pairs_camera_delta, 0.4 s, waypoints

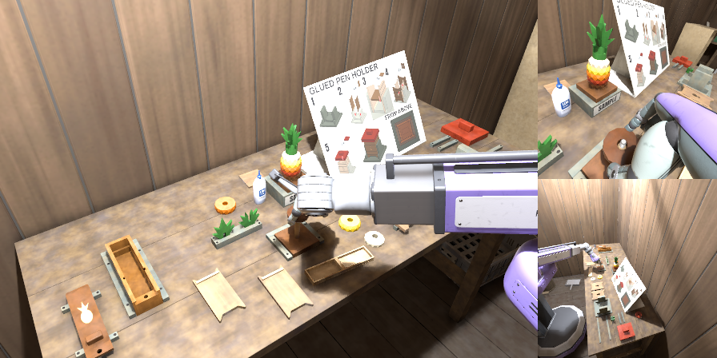R 72 77 969, -34 57 75, 60 -49 64, 24, tips 15 15 122, 16 76 123, 7 33 70, -8 29 64, -17 31 57. Base. Camera 756, -1 -79 -62

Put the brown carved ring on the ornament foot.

position x=+0 y=+46 z=+36 grip=-15 thumb thumb_x=+4 thumb_y=+22 thumb_z=-5 index index_x=+2 index_y=-22 index_z=-4 middle middle_x=+0 middle_y=+0 middle_z=+0 ring ring_x=+0 ring_y=+0 ring_z=+0 little little_x=+0 little_y=-1 little_z=+2 | base forward=+1 left=+0 turn_left=+0.0
